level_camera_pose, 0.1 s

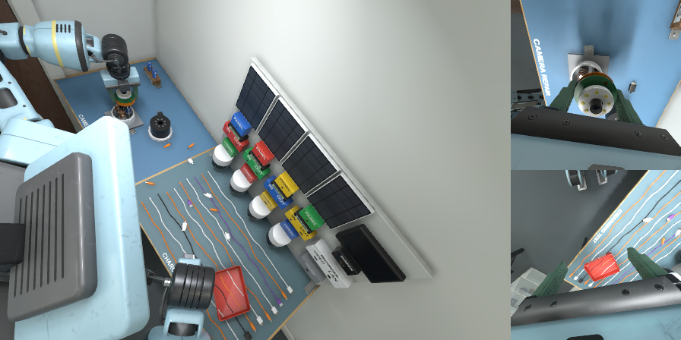R 45 690 14, 0 100 0, -2 0 100, 110. L -245 819 665, 1 100 1, 88 -1 47, 67. Base. Camera 940, 28 84 45, 95 -32 0
R511673253500600500498500600110 L439705416501600501588499547067 B500500500

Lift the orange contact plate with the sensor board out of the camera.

R511673254 L444704426501600501588499547055
